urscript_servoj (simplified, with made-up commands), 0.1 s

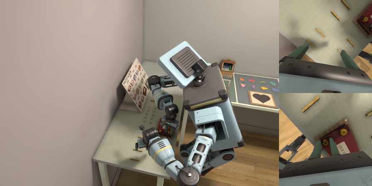R joints 106 1 -97 121 -104 90 59, 260 49 46, 1 0 -100, 89 -46 0, 27. L joints 93 74 -68 131 -92 73 -12, 407 259 113, 14 -32 -94, -92 -38 -1, 106. Torso joints 400. Base. Camera 333 1130 1222, 10 -78 -61, -99 -13 0
right: servoj([1.8502, 0.0218, -1.6962, 2.1189, -1.8109, 1.5658, 1.0211])
right: rq_move(193)
left: servoj([1.6301, 1.2850, -1.1922, 2.2833, -1.6058, 1.2731, -0.2155])
left: rq_move(8)
set_torso([0.400])
set_base([0.000, 0.000, 0.0000])

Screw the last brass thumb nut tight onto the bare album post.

right: servoj([1.8873, 0.0178, -1.7211, 2.1184, -1.7926, 1.5243, 0.5576])
